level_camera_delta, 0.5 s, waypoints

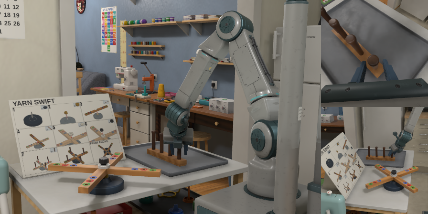R 77 411 1511, 7 78 62, 99 0 -11, 40. Camera 1310, 0 15 99, 100 -1 0

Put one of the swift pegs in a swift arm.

R500510500500500500500
